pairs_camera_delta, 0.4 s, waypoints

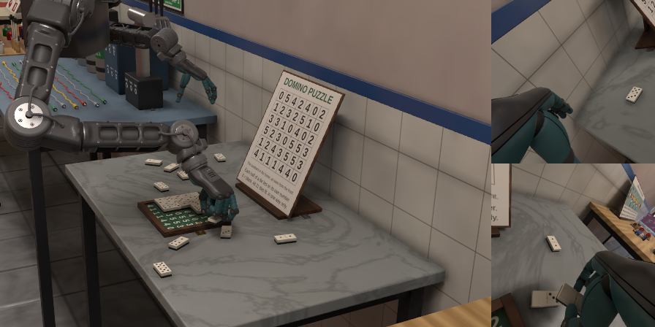R -67 139 1698, -2 94 33, 81 21 -54, 11, tips 18 28 107, 17 64 108, 7 44 63, -10 42 56. L -170 -217 2372, -2 94 34, -100 -4 5, 96, tips 15 12 123, 21 -106 124, 4 -106 125, -13 -107 122. Camera 755, 2 -94 -34

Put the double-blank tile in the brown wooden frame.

R: position x=-68 y=-30 z=+87 rotation rx=-0.3 ry=+18.0 rz=+6.6 grip=-10 thumb thumb_x=+0 thumb_y=+5 thumb_z=-2 index index_x=+1 index_y=-7 index_z=-3 middle middle_x=+0 middle_y=+0 middle_z=+0 ring ring_x=+0 ring_y=-1 ring_z=+1 | L: position x=+0 y=+0 z=+0 rotation rx=+0.0 ry=-0.2 rz=-0.1
